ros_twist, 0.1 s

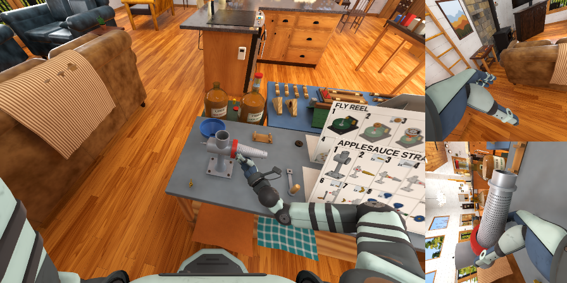R 510 -99 165, 56 68 47, 75 -17 -64, 81, tips 12 -10 103, 20 88 105, 5 89 106, -8 34 55. L 406 444 571, 40 28 -87, 57 -82 0, 81, tips 13 10 103, 18 -89 104, 3 -89 105, -11 -90 102. Base. Head 0 50. Camera 131 -1 679, 64 0 -77, 0 -100 0

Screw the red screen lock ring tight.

right_twist: {linear: {x: 0.013, y: 0.021, z: 0.009}, angular: {x: 0.00, y: 0.00, z: 0.00}}
right_gripper: {position: 0.077}
right_thumb: {thumb_x: 0.000, thumb_y: 0.010, thumb_z: 0.000}
right_index: {index_x: 0.000, index_y: -0.017, index_z: 0.002}
right_middle: {middle_x: 0.000, middle_y: 0.000, middle_z: 0.000}
right_ring: {ring_x: 0.000, ring_y: 0.000, ring_z: 0.000}
left_twist: {linear: {x: 0.000, y: 0.000, z: 0.000}, angular: {x: 0.00, y: 0.00, z: 0.00}}
left_gripper: {position: 0.081}
left_thumb: {thumb_x: 0.000, thumb_y: 0.000, thumb_z: 0.000}
left_index: {index_x: 0.000, index_y: 0.000, index_z: 0.000}
left_middle: {middle_x: 0.000, middle_y: 0.000, middle_z: 0.000}
left_ring: {ring_x: 0.000, ring_y: 0.000, ring_z: 0.000}
cmd_vel: {linear: {x: 0.000, y: 0.000}, angular: {z: 0.00}}
head: {pan: 0.00, tilt: 0.00}
